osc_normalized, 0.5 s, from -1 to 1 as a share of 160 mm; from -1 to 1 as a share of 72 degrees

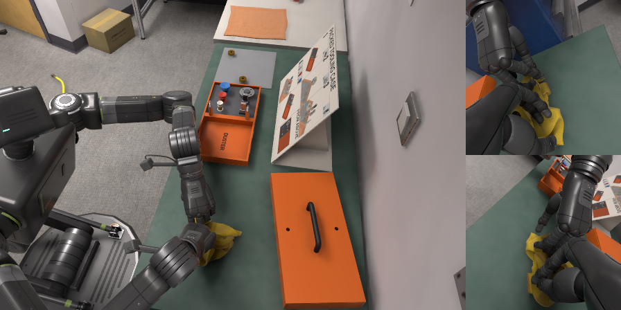R 575 -121 49, 0 0 -100, 8 100 0, 0, tips 13 47 123, 24 47 125, 6 61 124, -10 43 56, -22 42 51. L 553 -24 34, 0 0 -100, -44 90 0, 25, tips 15 -27 125, 24 -67 126, 6 -67 126, -10 -40 66, -21 -39 59. Base. Camera 728 -467 862, -10 64 -77, 99 16 0

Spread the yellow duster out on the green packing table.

[-0.002, 0.001, 0.002, 0.000, 0.000, 0.000, 1.00, 0.000, 0.000, 0.000, 0.000, 0.000, 0.000, 0.000, 0.000, 0.000, 0.000, 0.000, 0.000, 0.000, 0.000, 0.000, 0.005, -0.002, -0.126, -0.001, 0.000, 0.015, 0.47, 0.000, 0.000, 0.000, 0.000, 0.000, 0.000, 0.000, 0.000, 0.000, 0.000, 0.000, 0.000, 0.000, 0.000, 0.000, 0.000, 0.000, 0.000]
